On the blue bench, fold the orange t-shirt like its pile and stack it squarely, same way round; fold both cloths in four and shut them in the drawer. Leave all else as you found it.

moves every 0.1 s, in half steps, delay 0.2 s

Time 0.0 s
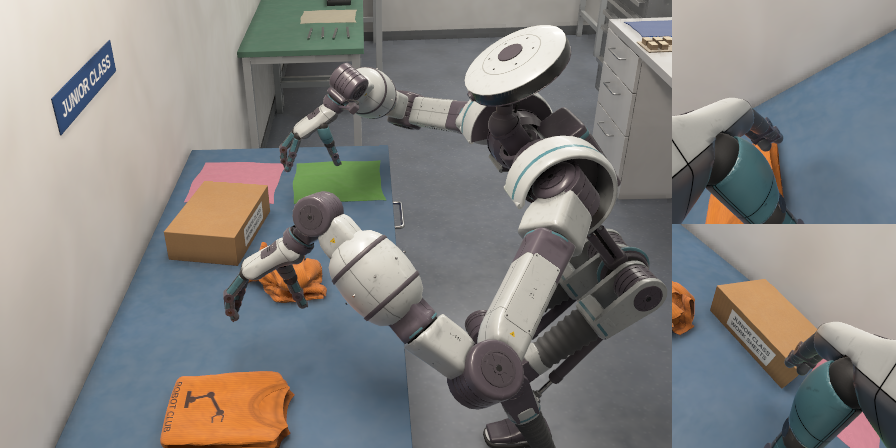C529 R478722734500600500401500487119t521486652i530630654m506630655e553721826 L458725572499600500599501513119t522514652i530370654m506370654e564735524

hold
E491502
E467508
E433516
E399524
E374530
E363533
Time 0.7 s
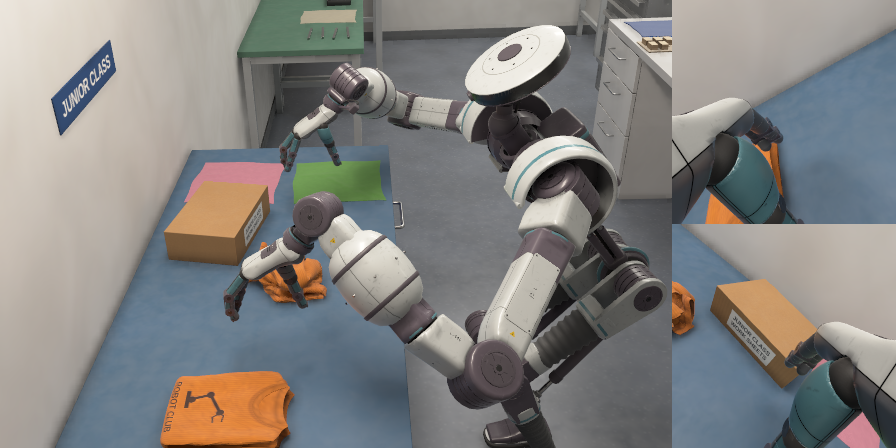C529 R478722734500600500401500487119t521486652i530630654m506630655e553721826 L458725572499600500599501513119t522514652i530370654m506370654e564735524

E367532
E387527
E419519
hold
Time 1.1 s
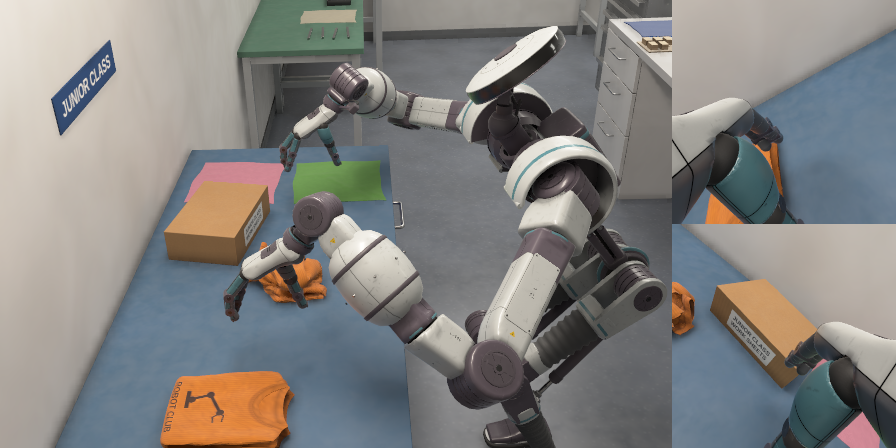C529 R478722734500600500401500487119t521486652i530630654m506630655e553721826 L458725572499600500599501513119t522514652i530370654m506370654e564735524

hold
hold
hold
hold
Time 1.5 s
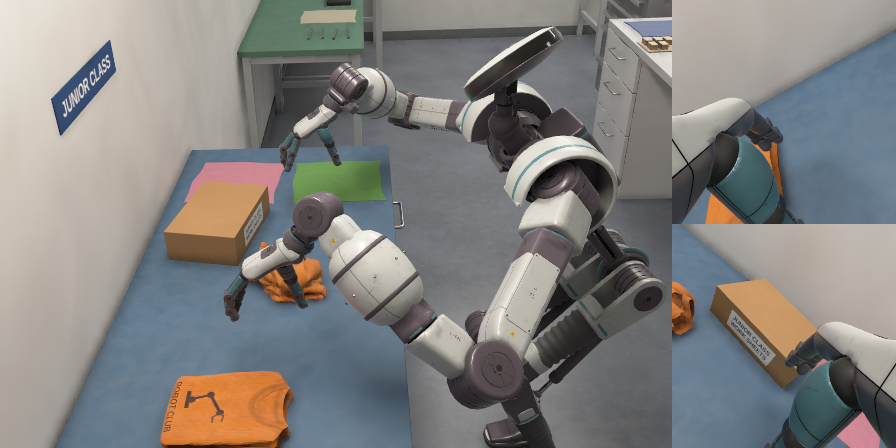C529 R478722734500600500401500487119t521486652i530630654m506630655e553721826 L458725572499600500599500513119t522514652i530370654m506370654e564735524

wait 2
E506500
E525500
E555500
E589500
